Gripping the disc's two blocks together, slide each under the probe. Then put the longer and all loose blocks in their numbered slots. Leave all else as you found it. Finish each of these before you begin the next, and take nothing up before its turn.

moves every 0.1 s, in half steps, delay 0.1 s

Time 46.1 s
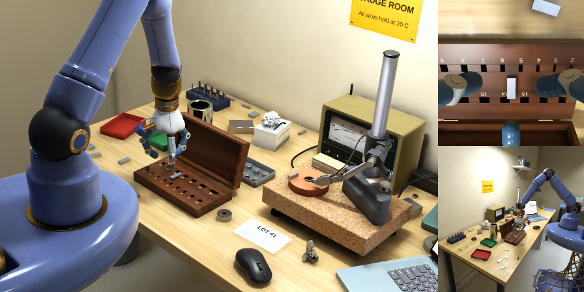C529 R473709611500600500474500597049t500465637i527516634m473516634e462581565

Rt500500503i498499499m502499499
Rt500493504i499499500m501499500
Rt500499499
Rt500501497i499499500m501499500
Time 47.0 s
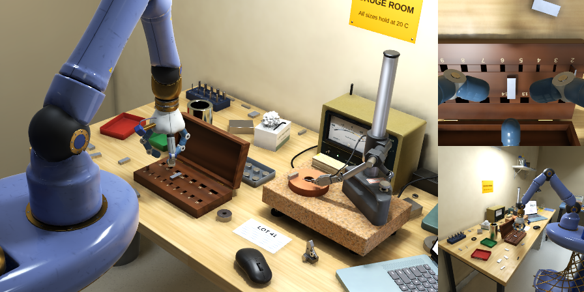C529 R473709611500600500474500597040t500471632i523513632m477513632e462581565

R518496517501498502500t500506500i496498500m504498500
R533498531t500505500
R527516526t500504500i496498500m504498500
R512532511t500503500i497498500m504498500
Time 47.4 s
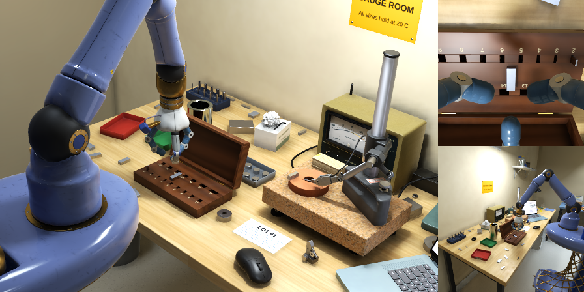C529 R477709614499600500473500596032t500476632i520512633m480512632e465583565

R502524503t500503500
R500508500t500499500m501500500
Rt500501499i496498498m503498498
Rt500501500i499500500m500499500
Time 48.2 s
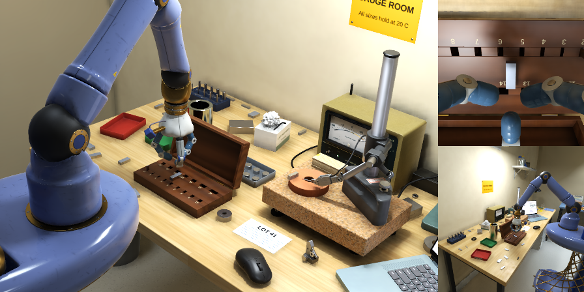C529 R479715616499600500474500597020t500480632i515509631m485509631e467588569

R516540513501506497500
R508534509
R503526505i501501500
R503522501
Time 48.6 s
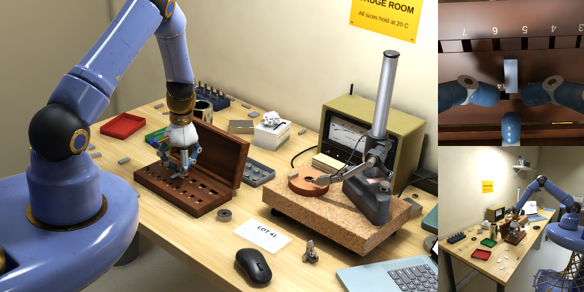C529 R482724619500600500478500598022t500481632i516509633m483510632e469595574

R502520499
R500510500
hold
hold
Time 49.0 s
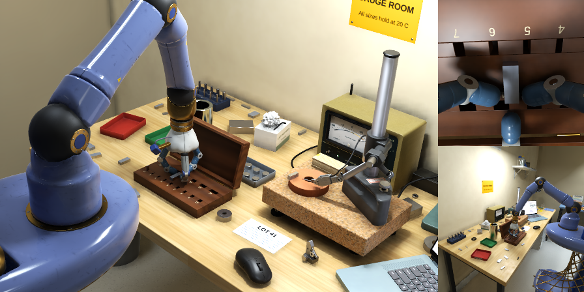C529 R482727620500600500478500598023t500481632i517510632m483510632e470598576

R498498501t500502500i498499500m502499500
R498496501499502503500t500505500i496498500m504497500
R498496501
Rt500504500i496498500m504497500
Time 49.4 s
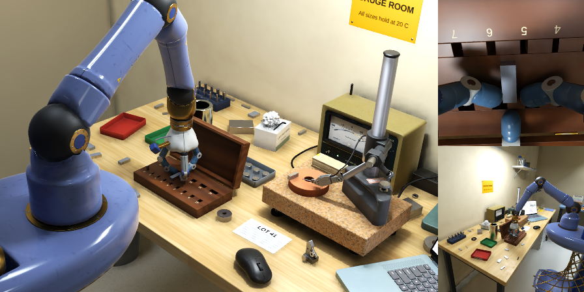C529 R482727620499600500479500598017t500484632i515509632m486508633e470598576

Rt500504500i496497500m504498500
Rt500499500i500499500m504498500
Rt500501499i498498498m502499498
Rt500502498i495497496m503499497
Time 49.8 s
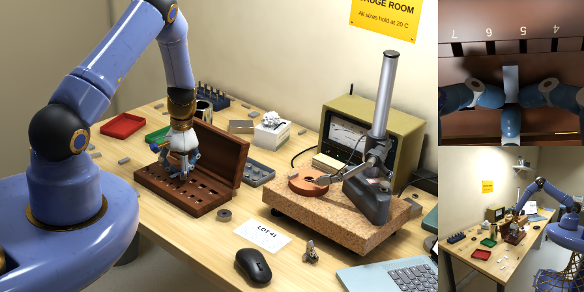C529 R482727620499600500479500598012t500485633i513508633m490506633e470598575

R500496500t500503498i496497497
R500490500t500504498i496496497m502499499
R500484500
R500480500
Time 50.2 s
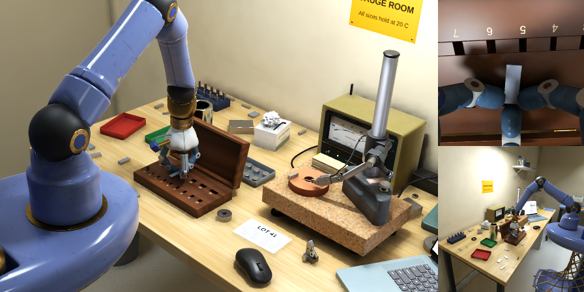C529 R482726620499600500479500598009t500486632i511508632m492505630e470597575

R500486500
hold
hold
R495474503500496500500
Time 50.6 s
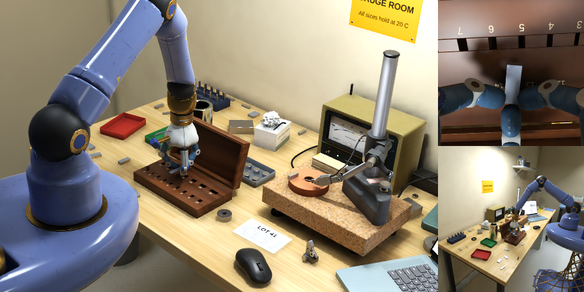C529 R482723620499600500479500598009t500486632i511509632m493504630e469595574

R489446509499492498500
R482428517499488498500
R478422524500486500500i497494498
R478434522500486500500
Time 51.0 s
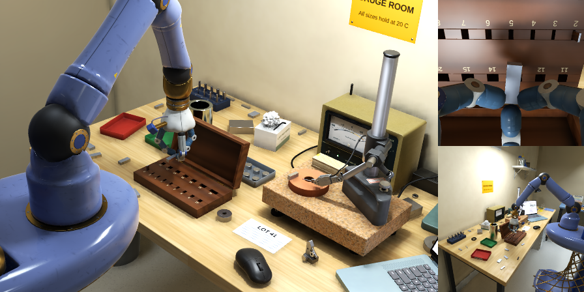C529 R479712623500600500472500596009t500486632i511509632m493504630e466589571

R484454515500490500500
R491476508
R498492504498498501500
hold
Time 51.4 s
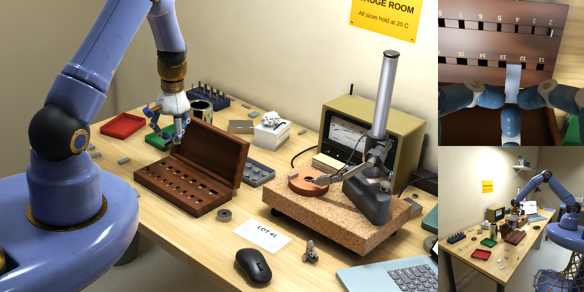C529 R476703625500600500467500594009t500486633i511508633m493504630e463584568

hold
B500501500
B500507500
B500517500
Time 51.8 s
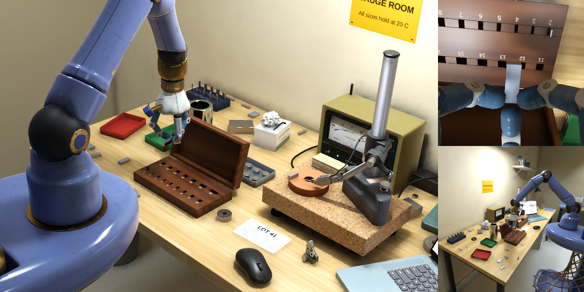C529 R476703626500600500466500594009t500486633i511508633m493504630e463585568

Ri498494497 B499526500
B499527500
B499522500
B499511500
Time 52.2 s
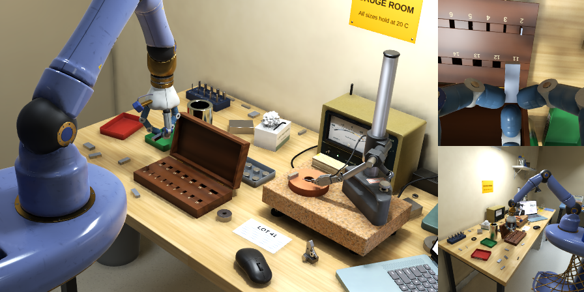C529 R468703633500600500466501594009t500486633i512508633m493504630e457585575

hold
hold
hold
hold
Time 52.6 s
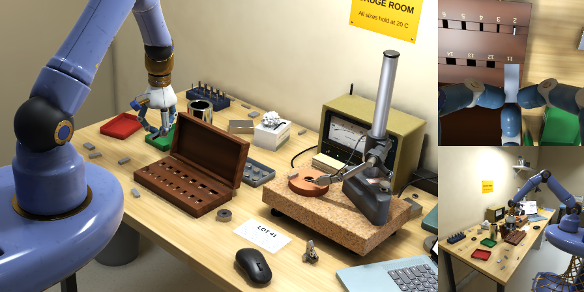C529 R467703634500600500466500594009t500486633i512508633m493504630e454585577

hold
hold
R497492492505500511500
R496484483512500521500
R497480478521500524500
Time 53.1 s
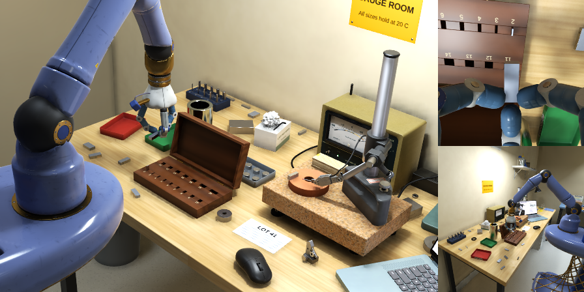C529 R467703634497600501466498594009t500486633i512508633m493504630e456584575

R495484477532502522500
R496498486539506505500
R501514497544510483500
R499526506542510470500
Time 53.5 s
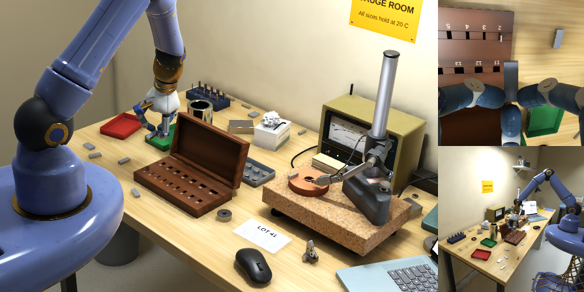C529 R466700630486597522469475592009t500486633i513508633m493504630e464580563

R497530507536510464500
R497528507526508459500e401496575
R498524508512508453500e374508588
R500522507501510451500e359522588
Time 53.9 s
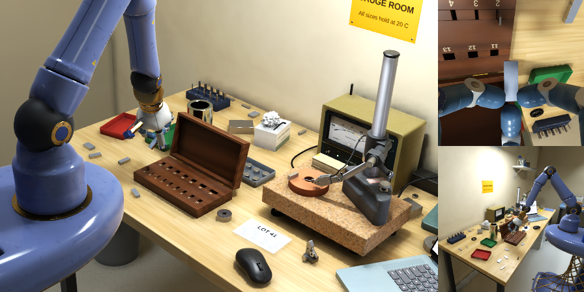C529 R466707632511588546466459585009t500486633i513507633m493504630e452578570

R500522507495510453500e355536582
R499522506495506463500e380540565
R499524503496504476500e423538544
R501518502497504488500
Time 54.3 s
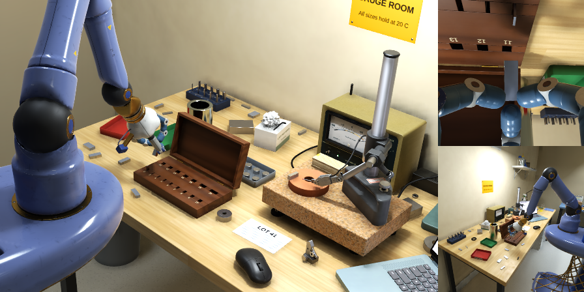C529 R467711634539581544460471587009t500486633i513507633m493504630e427584586

R501508502
hold
hold
R499514498502500499500
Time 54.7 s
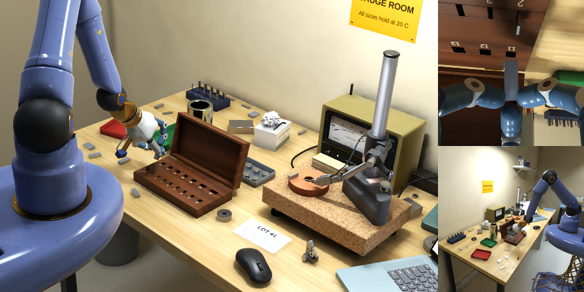C529 R467714634544579543460475588009t500486633i513507633m493504630e421587589

R498528497
R498530497
R498524497
R497514495500502500500
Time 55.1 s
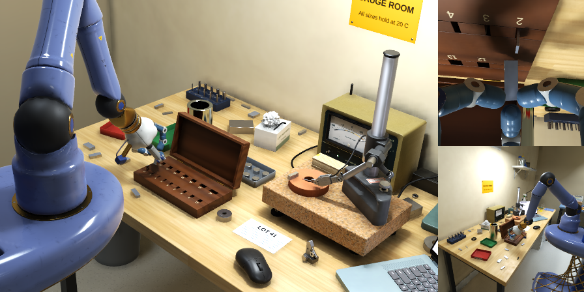C529 R467718634544579543460474588009t500486633i513507633m493504630e422591592

R493502493
R489494491
R487492487
R489490488
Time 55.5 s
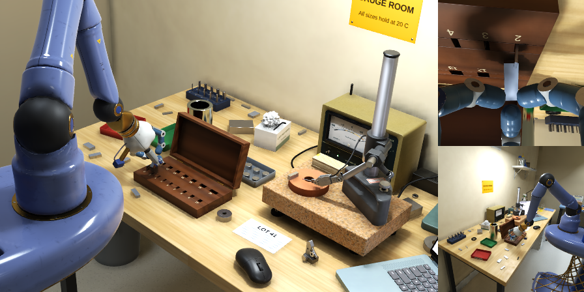C529 R466720632545579543461474588009t500486633i513507633m493504630e421592593

R492490491
R494494494
R499498498
R509496506
